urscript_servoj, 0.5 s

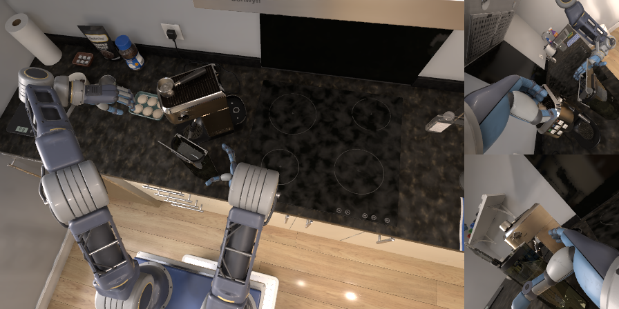R joints 5 51 3 136 132 99 -93, 632 23 193, 15 98 13, 99 -15 0, 81, tips 13 -31 89, 18 110 90, 4 110 90, -10 111 88. L joints 2 30 -47 78 70 104 -113, 677 259 409, 11 -25 -96, -39 88 -27, 29, tips 13 -18 105, 17 -60 105, 4 -60 105, -11 -61 103. Torso joints 658. Camera 356 -219 1095, 33 19 -93, 23 -97 -12
servoj([0.0871, 0.8969, 0.0583, 2.3792, 2.3035, 1.7327, -1.6205]) # right
rq_move(0) # right
set_thumb([0.013, -0.031, 0.089]) # right
set_index([0.018, 0.110, 0.090]) # right
set_middle([0.004, 0.110, 0.090]) # right
set_ring([-0.010, 0.111, 0.088]) # right
servoj([0.0434, 0.5315, -0.8200, 1.3658, 1.2248, 1.8078, -1.9754]) # left
rq_move(163) # left
set_thumb([0.013, -0.018, 0.105]) # left
set_index([0.017, -0.060, 0.105]) # left
set_middle([0.004, -0.060, 0.105]) # left
set_ring([-0.011, -0.061, 0.103]) # left
set_torso([0.658])

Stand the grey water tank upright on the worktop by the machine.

servoj([0.1980, 0.8616, -0.0274, 2.3992, 2.1369, 1.7598, -1.5794]) # right
servoj([0.0427, 0.5316, -0.8199, 1.3669, 1.2246, 1.8067, -1.9763]) # left
set_thumb([0.013, -0.019, 0.105]) # left
set_index([0.018, -0.061, 0.105]) # left
